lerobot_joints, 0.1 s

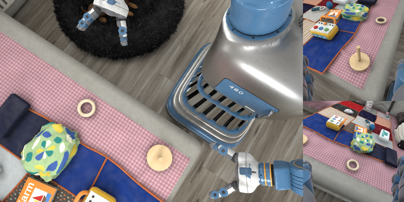R joints 90 44 4 115 79 64 -102, 251 -492 322, 90 19 -39, 30 -93 23, 115, tips 0 -70 117, 15 69 118, -15 69 118. L joints 12 63 -6 126 -59 -52 64, 415 37 280, 45 -73 -51, -87 -49 -6, 115, tips 0 72 116, 15 -71 117, -15 -71 117. Torso joints 14. Camera 463 -167 939, -17 -11 -98, -55 83 0
{"right_j1.pos": 89.7, "right_j2.pos": 43.7, "right_j3.pos": 4.0, "right_j4.pos": 114.7, "right_j5.pos": 79.0, "right_j6.pos": 63.6, "right_j7.pos": -101.7, "right_grip.pos": 100, "right_thumb_x.pos": 0.0, "right_thumb_y.pos": -70.1, "right_thumb_z.pos": 116.5, "right_index_x.pos": 15.2, "right_index_y.pos": 69.4, "right_index_z.pos": 118.1, "right_middle_x.pos": -15.2, "right_middle_y.pos": 69.4, "right_middle_z.pos": 118.1, "left_j1.pos": 11.6, "left_j2.pos": 62.7, "left_j3.pos": -5.8, "left_j4.pos": 126.2, "left_j5.pos": -58.7, "left_j6.pos": -52.0, "left_j7.pos": 63.7, "left_grip.pos": 100, "left_thumb_x.pos": 0.0, "left_thumb_y.pos": 72.0, "left_thumb_z.pos": 115.6, "left_index_x.pos": 15.2, "left_index_y.pos": -70.7, "left_index_z.pos": 117.3, "left_middle_x.pos": -15.2, "left_middle_y.pos": -70.7, "left_middle_z.pos": 117.3, "t1.pos": 14.2}

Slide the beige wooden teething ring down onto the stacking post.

{"right_j1.pos": 87.8, "right_j2.pos": 47.3, "right_j3.pos": 6.5, "right_j4.pos": 114.3, "right_j5.pos": 87.1, "right_j6.pos": 59.8, "right_j7.pos": -105.0, "right_grip.pos": 94, "right_thumb_x.pos": 0.0, "right_thumb_y.pos": -65.1, "right_thumb_z.pos": 115.5, "right_index_x.pos": 15.2, "right_index_y.pos": 63.4, "right_index_z.pos": 117.1, "right_middle_x.pos": -15.3, "right_middle_y.pos": 63.4, "right_middle_z.pos": 117.1, "left_j1.pos": 11.6, "left_j2.pos": 62.7, "left_j3.pos": -5.8, "left_j4.pos": 126.2, "left_j5.pos": -58.6, "left_j6.pos": -52.0, "left_j7.pos": 63.7, "left_grip.pos": 100, "left_thumb_x.pos": 0.0, "left_thumb_y.pos": 72.0, "left_thumb_z.pos": 115.6, "left_index_x.pos": 15.2, "left_index_y.pos": -70.7, "left_index_z.pos": 117.3, "left_middle_x.pos": -15.2, "left_middle_y.pos": -70.7, "left_middle_z.pos": 117.3, "t1.pos": 14.1}
